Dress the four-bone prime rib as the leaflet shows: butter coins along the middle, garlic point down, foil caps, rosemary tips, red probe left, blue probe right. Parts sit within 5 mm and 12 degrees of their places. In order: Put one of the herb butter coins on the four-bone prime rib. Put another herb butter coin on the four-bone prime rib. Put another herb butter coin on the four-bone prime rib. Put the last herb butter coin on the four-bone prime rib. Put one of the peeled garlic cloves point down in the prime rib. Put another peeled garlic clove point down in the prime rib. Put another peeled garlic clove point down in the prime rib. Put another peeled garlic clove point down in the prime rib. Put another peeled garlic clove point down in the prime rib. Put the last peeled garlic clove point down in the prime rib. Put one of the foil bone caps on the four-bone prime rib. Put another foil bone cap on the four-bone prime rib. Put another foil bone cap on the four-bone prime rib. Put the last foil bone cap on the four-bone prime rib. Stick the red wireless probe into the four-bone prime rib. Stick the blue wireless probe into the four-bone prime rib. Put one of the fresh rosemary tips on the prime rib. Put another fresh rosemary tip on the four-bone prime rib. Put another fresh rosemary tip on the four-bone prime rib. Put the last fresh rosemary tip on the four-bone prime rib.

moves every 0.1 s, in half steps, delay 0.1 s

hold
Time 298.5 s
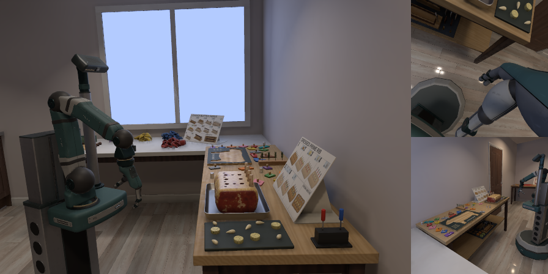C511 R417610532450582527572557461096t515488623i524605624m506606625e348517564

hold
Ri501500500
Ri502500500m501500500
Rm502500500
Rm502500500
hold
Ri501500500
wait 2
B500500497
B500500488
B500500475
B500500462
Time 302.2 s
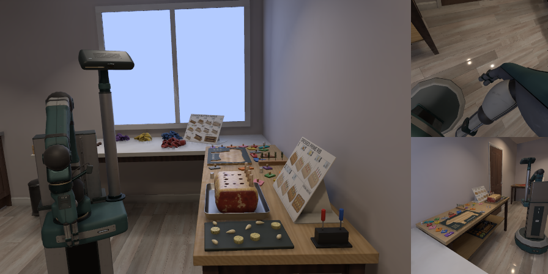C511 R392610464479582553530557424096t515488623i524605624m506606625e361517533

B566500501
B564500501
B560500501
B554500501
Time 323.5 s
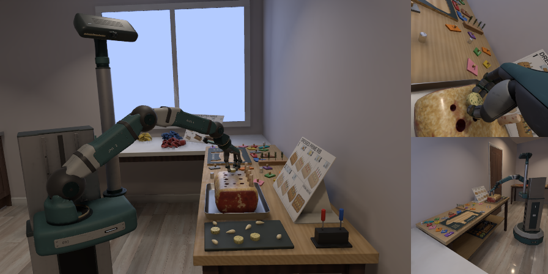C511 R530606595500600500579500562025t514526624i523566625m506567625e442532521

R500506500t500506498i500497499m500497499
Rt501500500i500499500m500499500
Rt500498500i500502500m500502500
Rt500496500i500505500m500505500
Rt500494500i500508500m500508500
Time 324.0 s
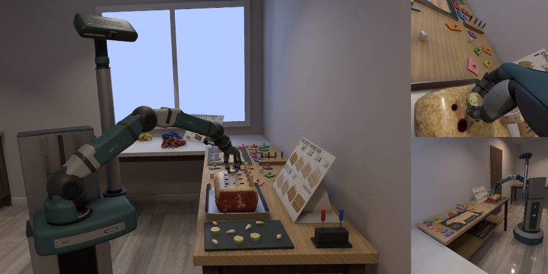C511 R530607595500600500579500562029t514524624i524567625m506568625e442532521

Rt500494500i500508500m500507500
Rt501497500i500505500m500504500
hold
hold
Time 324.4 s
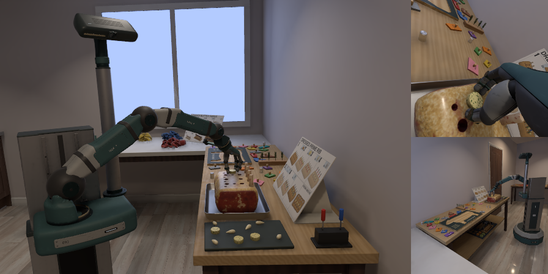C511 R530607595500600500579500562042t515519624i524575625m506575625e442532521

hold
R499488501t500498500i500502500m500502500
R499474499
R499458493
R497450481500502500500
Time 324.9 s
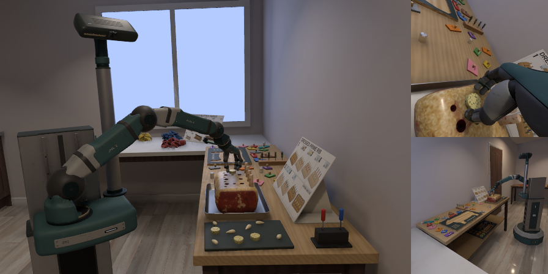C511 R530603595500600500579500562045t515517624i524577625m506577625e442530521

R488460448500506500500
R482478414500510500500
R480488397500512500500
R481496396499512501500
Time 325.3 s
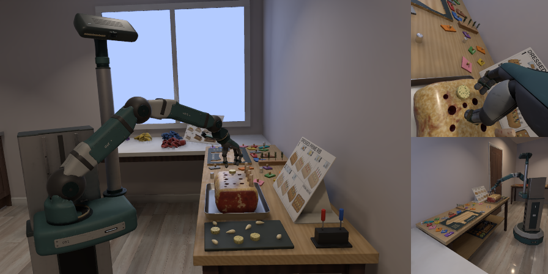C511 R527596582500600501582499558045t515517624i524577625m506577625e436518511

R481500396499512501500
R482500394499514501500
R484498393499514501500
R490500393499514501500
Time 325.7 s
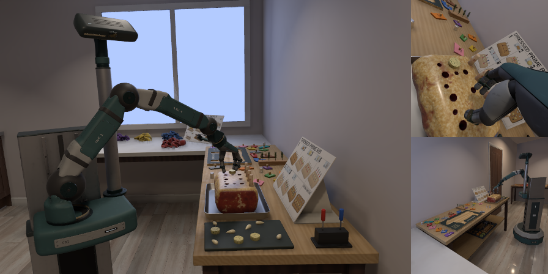C511 R523596560500600501587500549045t515517624i524577625m506577625e428508500

R497500392499516501500
R505500393500518500500
R526500401500518500500
R548504410499518501500
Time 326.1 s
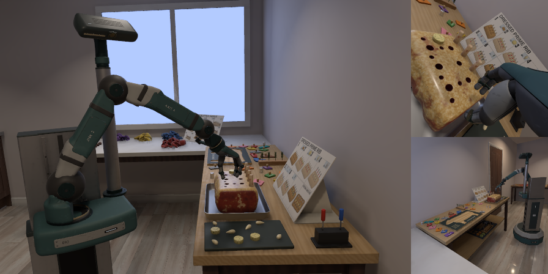C511 R523596538501600501593499538045t515517624i524577625m506577625e425504492

R559518414499518501500
R554532413499518501500
R537544410500516500500
R522552408499516499500
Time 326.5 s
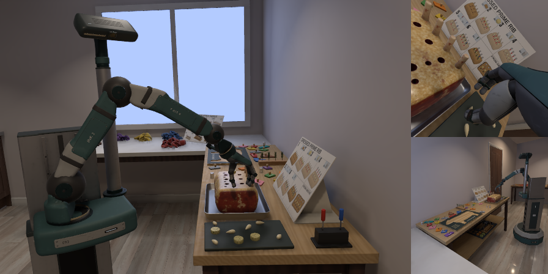C511 R534601520499600500597501525045t515517624i524577625m506577625e432507488

R512558409499516499500
R507558410500516500500
R507560410500516500500
R507558413499516499500
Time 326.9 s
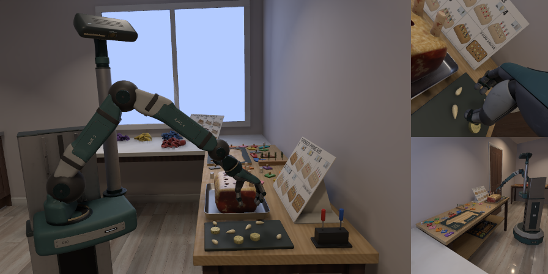C511 R537613501499600500599501513045t515517624i524577625m506577625e438511483

R505546428499512499500
R502530449500508500500
R500516473500504500500
hold
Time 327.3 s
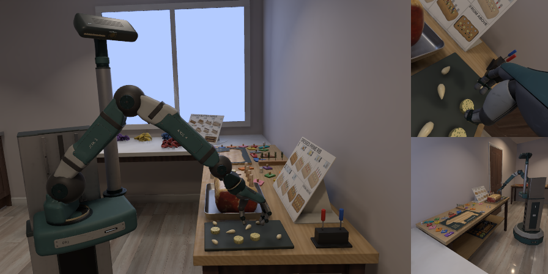C511 R538622488500600500600500505045t515517624i524577625m506577625e441513479

hold
R499498499500500500500
hold
hold
R501514499
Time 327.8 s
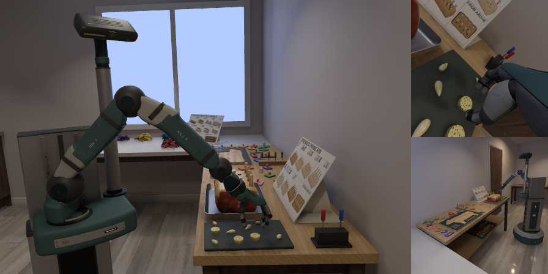C511 R538622488500600500600500505045t515517624i524577625m506577625e441513479

R504530499
R504542499
R504544499
R503534500
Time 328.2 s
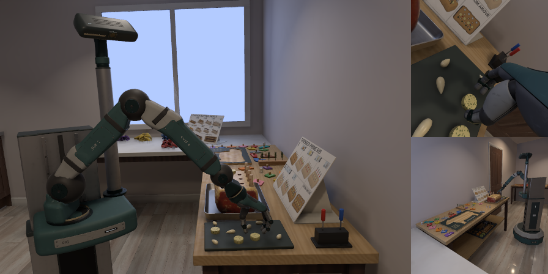C511 R539630487500600500600500505045t515517624i524577625m506577625e446517479

R503518500
R500506500
hold
Rt500505500i500495500m500495500
R500500500
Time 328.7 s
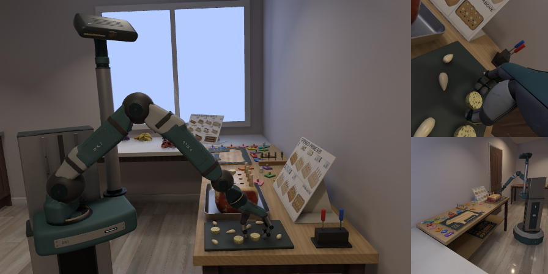C511 R539633487500600500600500505045t515517624i524577625m506577625e447519480

Rm500495500
Rt500504500i500496500m500495500
Ri500496500m500495500
Rt500503500i500496500m500495500
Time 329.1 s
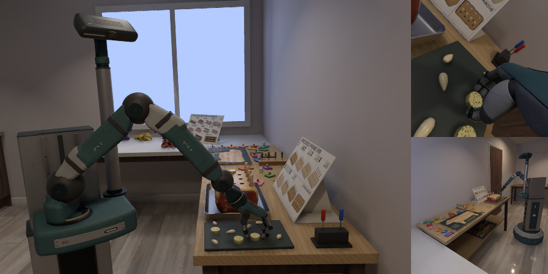C511 R539633487500600500600500505033t515522624i524571625m506570625e447519480

Rt500503500i500496500m500495500
Rt500499500i500496500m500499500
Ri500496500
Rt500502500i500499500m500498499
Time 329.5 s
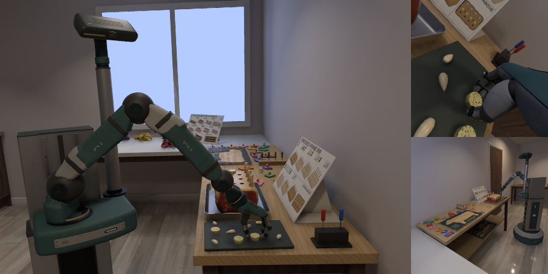C511 R539633487500600500600500505030t515523624i524567625m506567626e447519480

Rt501509499i500499500m500495499
Rt501512498i499498499m500495498
Rt501509498m500496499
Ri499497499m500495498
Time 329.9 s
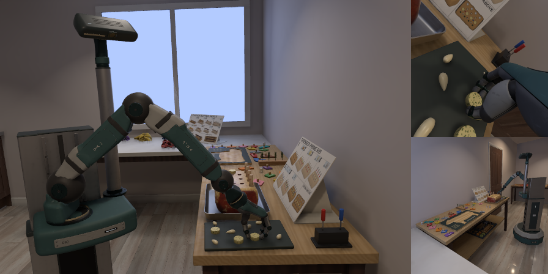C511 R539633487500600500600500505027t515525624i524567625m506566625e447519480

Rt500508498
Ri500496499
Rt500509498i500495499m500494498
R500498500
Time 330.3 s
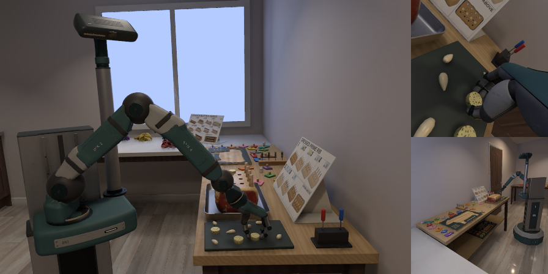C511 R539633487500600500600500505026t516525624i524566625m506566625e447519480

R499484501
R498468504t500510498
R498452521500496500500
R495442542500492500500
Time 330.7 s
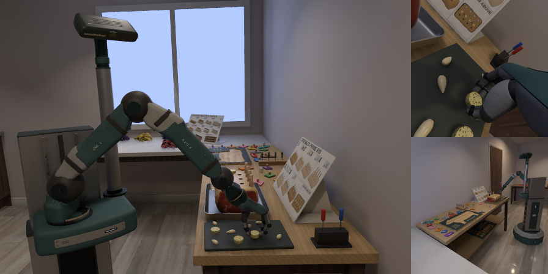C511 R539628488500600500600500505026t515525624i524566625m506566625e444516480

R494434562500488500500t500511498
R492430575500486500500m500494498
R490426582500486500500
R487426584500486500500i499495499
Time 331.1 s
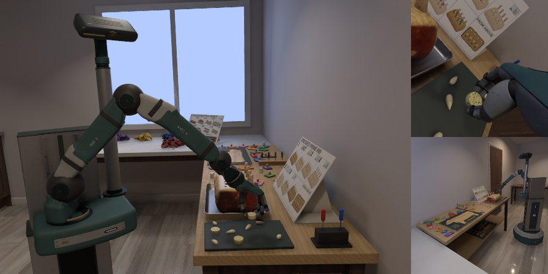C511 R537614502500600500599500514025t515526624i524566625m507566625e437510485

R480432585500484500500t501512497m499493498
R470440586500484500500
R452456587501482501500
R439476588501482501500
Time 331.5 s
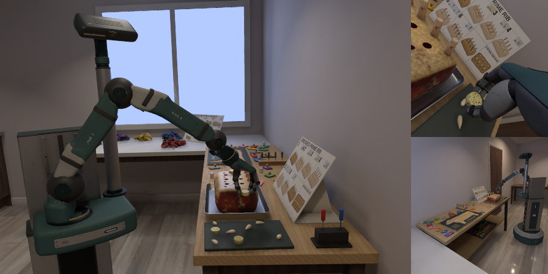C511 R532600520501600500597499526025t515526624i524566625m506565625e429505489

R453490597500480500500
R476498608500480500500
R496502612501482501500
R506502614501482501500
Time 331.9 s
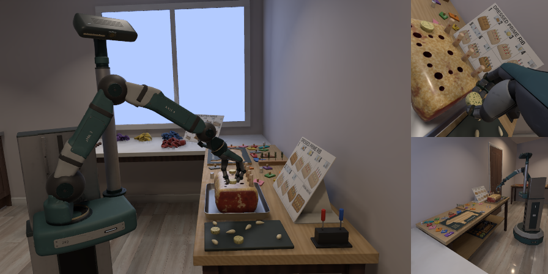C511 R524598540500600500592500540025t515526624i524566625m506565625e427506496

R511500614500484500500
R514500614500484500500
R516502613501486499500
R513506607501486499500
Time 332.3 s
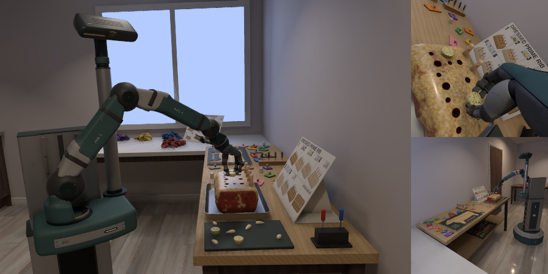C511 R527598564500600499586501551025t515526624i524566625m506565625e434514506

R510512583501490499500
R507518553501494499500
R503512524
R500504508
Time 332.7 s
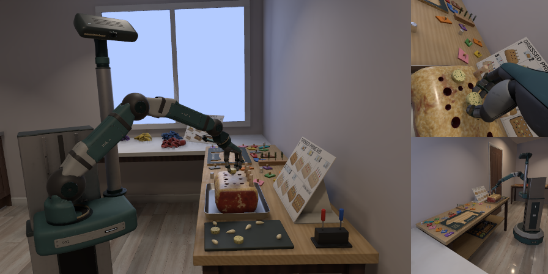C511 R530601579500600500583500556025t515526624i524566625m506565625e438521513

hold
hold
R500510500
R500520500
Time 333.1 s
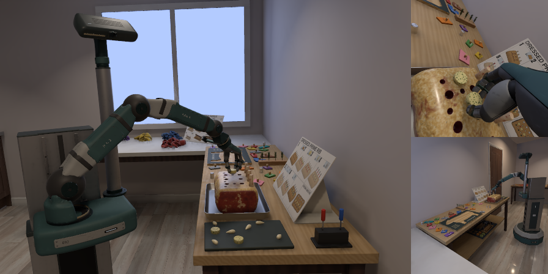C511 R530601580500600500583500556025t515526624i524566625m506565625e438521513

R500524500
R500522500
R499516499
R499508499t500509498i500496499m500495498
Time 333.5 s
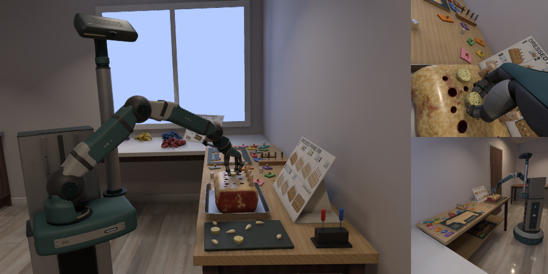C511 R529606580500600500583500556025t515526624i524566625m506565625e439523514

Rt500503500i500499500m500498500
R500500500t500499500i500501500m500501500
Rt500497500i500503500m500503500
Rt500495500i500505500m500505500
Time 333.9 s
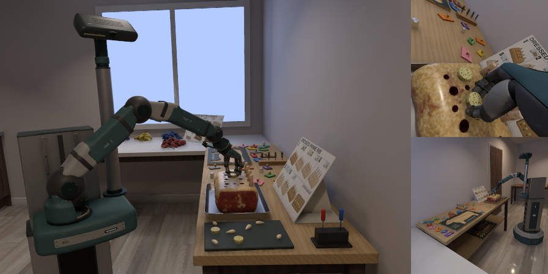C511 R529607580500600500583500556029t515524624i524567625m506567626e439523514

Rt500493500i500508500m500510500
Rt500495500m500507500
Rt500498500i500504500
Ri500501500
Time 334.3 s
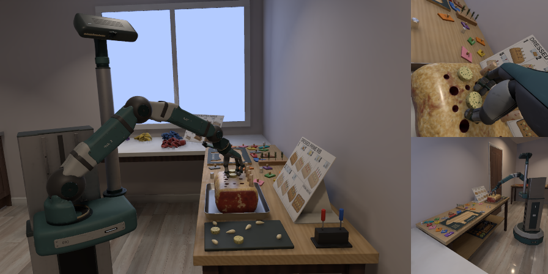C511 R530607580500600500583500556042t515518624i524575625m506575626e439523514

Rt500501500
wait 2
R500488500t500498500i500502500m500502500
R500472500
R499454499i500502500
R499442493
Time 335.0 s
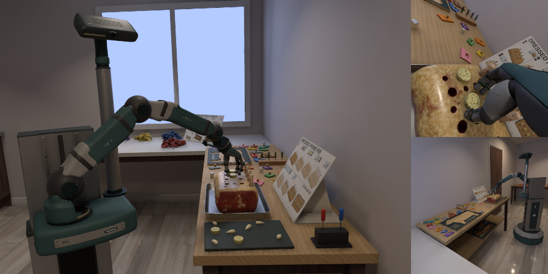C511 R530603580500600500583500556045t515517624i524576625m506577626e438521513

R496442463500504500500
R495450429500510500500
R493470406500514500500
R492488396499514501500
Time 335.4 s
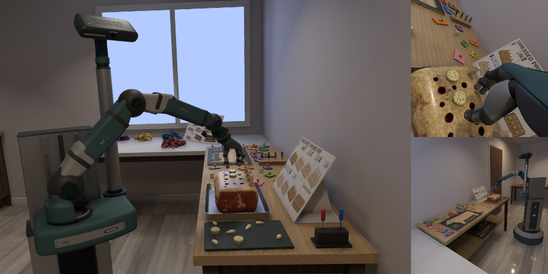C511 R529592569501600501585499552046t515517624i524577625m506577626e433513505

R492498393499514501500
R494498392499516501500
R493498391499518501500
R494500389500518500500
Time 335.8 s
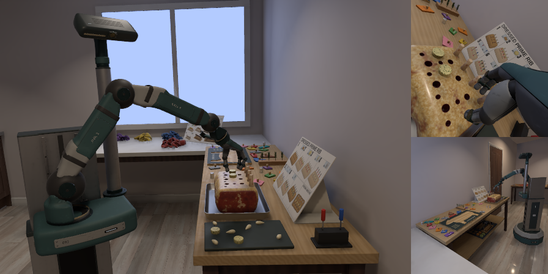C511 R527591547500600500591500542046t515517624i524577625m506577626e427505495

R494504389499518501500
R493510391499518501500
R495522394499518501500
R495534396500518500500
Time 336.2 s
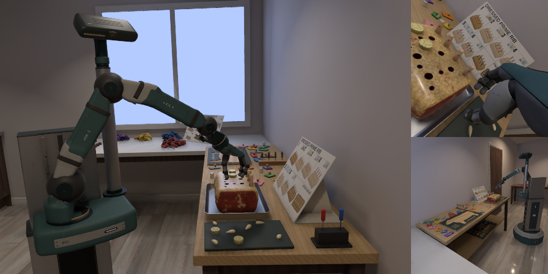C511 R525592524500600500596500529046t515517624i524577625m506577626e423502488

R495548402500518500500
R495558408500516500500
R496566412499516501500
R494572413499516501500
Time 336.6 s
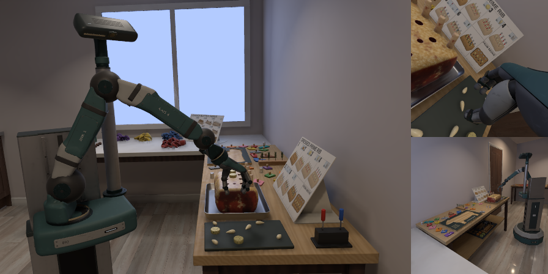C511 R524603505500600500599500516046t515517624i524577625m506577626e425502483

R494572416500516500500
R495568420499514499500
R496554436499512499500
R497538455500508500500
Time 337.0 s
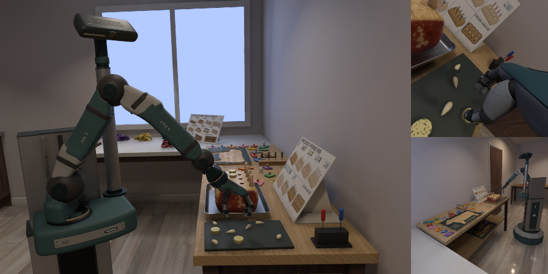C511 R523618488500600500600500505046t515517624i524577625m506577626e431506479

R497520473
hold
R500500497500500500500
hold
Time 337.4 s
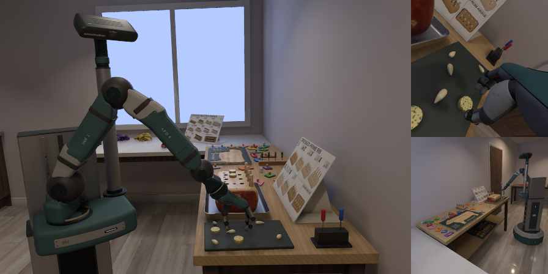C511 R523622484500600500600500502046t515517624i524577625m506577626e433507478

R500502500
R501514499
R503528497
R504540499
R504542499
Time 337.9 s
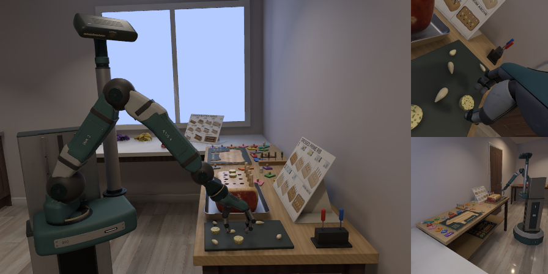C511 R523626483500600500600500502046t515517624i524577625m506577626e436509478

R503532500
R501520501
R500508500
hold
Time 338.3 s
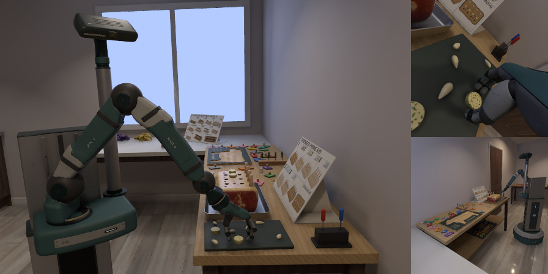C511 R524633484500600500600500502046t515517624i524577625m506577626e440512478

hold
Rt500506500i500495500m500494500
hold
Ri500495500
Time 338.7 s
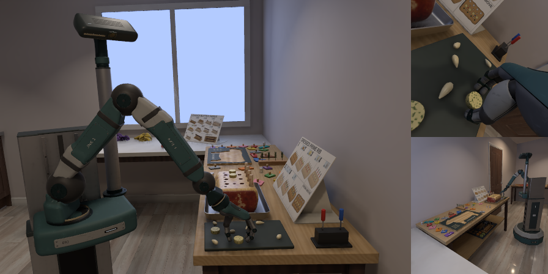C511 R524633484500600500600500502038t515521624i524574626m506573626e439512478

Rt500504500i500495500m500494500
Rt500504500i500495500m500494500
Rt500504500i500495500m500494500
Rt500501500i500494500m500497500
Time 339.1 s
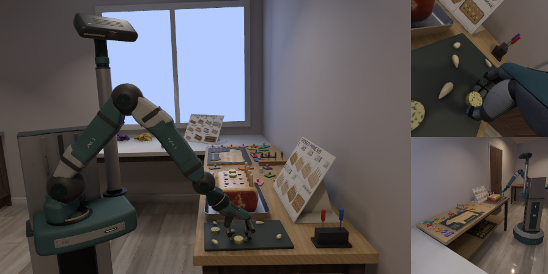C511 R524633484500600500600500502029t515524625i524568626m506567626e439512478

Rt500502500i500499500m500498499
Rt500508498i499497499m500496498
Rt501513497i499496499m500495498
Rt501515496i499494498m500494497
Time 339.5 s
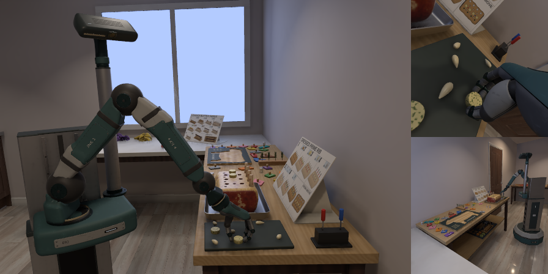C511 R524633484500600500600500502027t515525624i524567626m506566625e439512478

Ri499493498m500493498
R500500500t501513497
hold
hold
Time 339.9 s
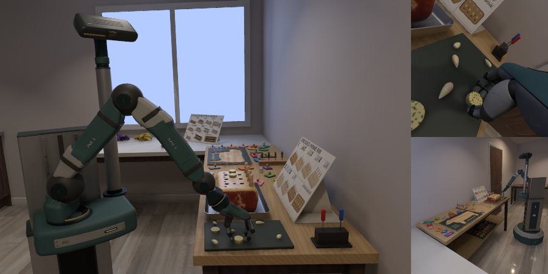C511 R524633484500600500600500502025t515526624i524566625m506566625e440512478

R500486500
R500470506
R502458526500494500500
R502454550500490500500
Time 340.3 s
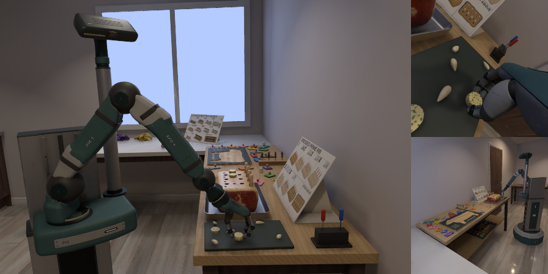C511 R524627486500600500600500504025t515526624i524566625m506566625e436509479

R505454571500486500500
R506454587500482500500
R505452595500482500500
R504452596500482500500
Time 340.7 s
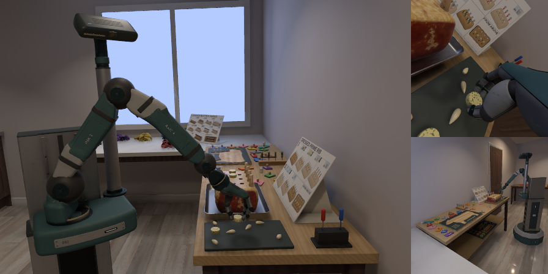C511 R525617503500600500599500516025t515526624i524566625m506566625e432506484

R505452598500482500500
R505452598500482500500
R505454598500484500500
R505454598501484501500
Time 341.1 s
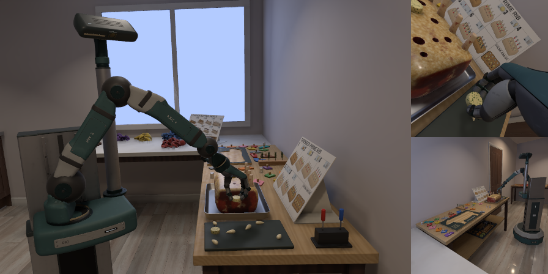C511 R527607523500600500596500529025t515526624i524566625m506566625e429506490

R505454598500484500500
R504454599501484499500
R504460599501484499500
R504468602500484500500
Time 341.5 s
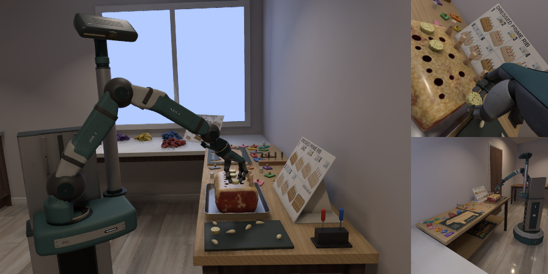C511 R528597544500600500591500541025t515526624i524566625m506566625e430507496

R505486604500484500500
R505504598501486499500
R502524568501490499500
R500532535
